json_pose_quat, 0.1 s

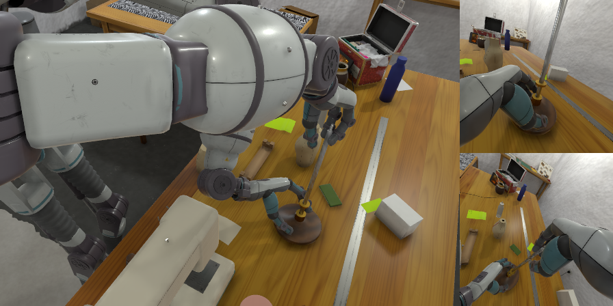R 738 -2 1116, 1 -1 -100, 70 71 0, 22, tips 21 36 153, 30 81 155, 6 78 154. L 733 -8 821, 68 -26 -68, -48 -86 -15, 65, tips 25 -16 153, 30 -100 155, 4 -103 155. Base. Camera 657 -584 1602, -14 70 -70, 97 23 3
{"right": {"position": [0.738, -0.002, 1.116], "rotation": [0.007, 0.379, 0.925, -0.004], "gripper": 0.022, "thumb": [0.021, 0.036, 0.153], "index": [0.030, 0.081, 0.155], "middle": [0.006, 0.078, 0.154]}, "left": {"position": [0.733, -0.008, 0.821], "rotation": [0.031, 0.880, -0.261, 0.396], "gripper": 0.065, "thumb": [0.025, -0.016, 0.153], "index": [0.030, -0.100, 0.155], "middle": [0.004, -0.103, 0.155]}, "base": [0.000, 0.000, 0.000]}

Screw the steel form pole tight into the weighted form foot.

{"right": {"position": [0.740, -0.002, 1.112], "rotation": [0.004, 0.264, 0.965, 0.000], "gripper": 0.025, "thumb": [0.021, 0.037, 0.153], "index": [0.028, 0.076, 0.154], "middle": [0.007, 0.086, 0.157]}, "left": {"position": [0.733, -0.006, 0.813], "rotation": [0.030, 0.881, -0.260, 0.393], "gripper": 0.067, "thumb": [0.016, -0.014, 0.153], "middle": [0.004, -0.102, 0.155]}}
